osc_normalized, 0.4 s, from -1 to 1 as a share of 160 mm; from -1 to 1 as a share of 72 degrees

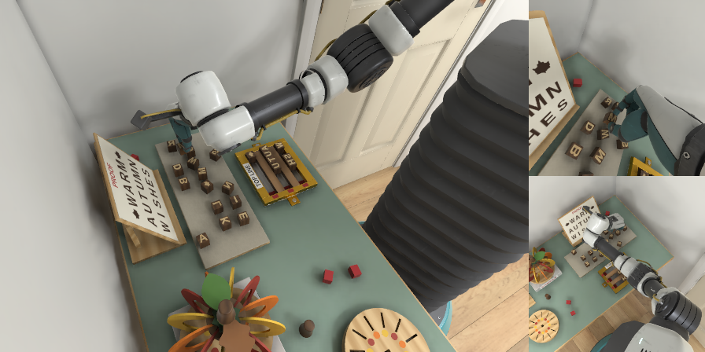R 431 -541 72, 0 0 -100, -28 -96 0, 6, tips 15 32 124, 16 62 125, 7 45 63, -10 43 56, -22 42 51. Base. Camera 707 -90 597, -50 -38 -78, -68 73 8

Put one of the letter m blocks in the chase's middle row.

[-0.248, 0.354, 0.010, 0.003, -0.007, 0.372, 1.00, 0.000, 0.000, 0.000, 0.000, 0.000, 0.000, 0.000, 0.000, 0.000, 0.000, 0.000, 0.000, 0.000, 0.000, 0.000, 0.000, 0.000, 0.000]
